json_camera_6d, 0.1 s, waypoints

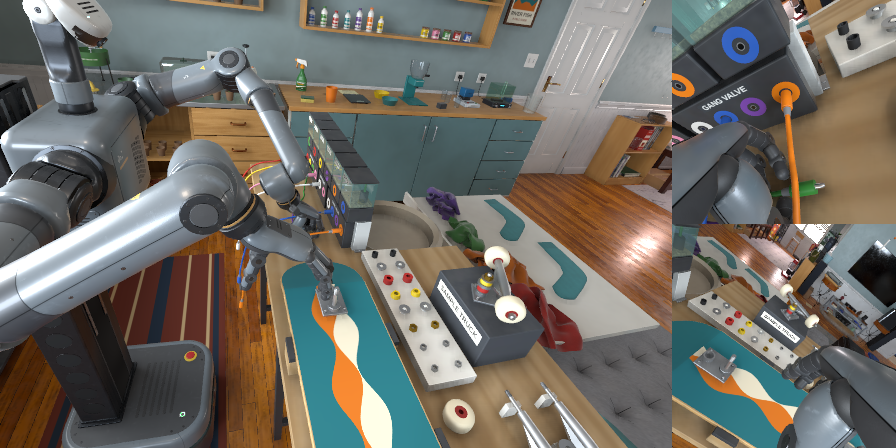R -81 91 555, -12 82 56, 97 -2 24, 96, tips 17 -13 122, 29 106 123, 6 107 125, -18 107 121. L -92 45 1037, -15 86 48, -77 20 -61, 8, tips 17 -29 108, 25 -63 109, 6 -44 75, -13 -40 67. Base. Camera 1570, 12 -82 -56
{"right": {"position": [-0.081, 0.091, 0.555], "rotation": [-0.210, -0.570, 0.794, 0.970, -0.021, 0.242], "gripper": 0.096, "thumb": [0.017, -0.013, 0.122], "index": [0.029, 0.106, 0.123], "middle": [0.006, 0.107, 0.125], "ring": [-0.018, 0.107, 0.121]}, "left": {"position": [-0.092, 0.045, 1.037], "rotation": [0.624, 0.460, -0.632, -0.766, 0.200, -0.610], "gripper": 0.008, "thumb": [0.017, -0.029, 0.108], "index": [0.025, -0.063, 0.109], "middle": [0.006, -0.044, 0.075], "ring": [-0.013, -0.040, 0.067]}, "base": [0.000, 0.000, 0.000]}

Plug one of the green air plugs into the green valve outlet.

{"right": {"position": [-0.081, 0.090, 0.555], "rotation": [-0.210, -0.574, 0.791, 0.970, -0.023, 0.240], "gripper": 0.096, "thumb": [0.017, -0.013, 0.122], "index": [0.029, 0.106, 0.124], "middle": [0.006, 0.107, 0.125], "ring": [-0.018, 0.107, 0.121]}, "left": {"position": [-0.094, 0.052, 1.041], "rotation": [0.625, 0.458, -0.633, -0.766, 0.201, -0.611], "gripper": 0.008, "thumb": [0.018, -0.030, 0.108], "index": [0.025, -0.063, 0.109], "middle": [0.006, -0.044, 0.075], "ring": [-0.013, -0.040, 0.066]}, "base": [0.000, 0.000, 0.001]}
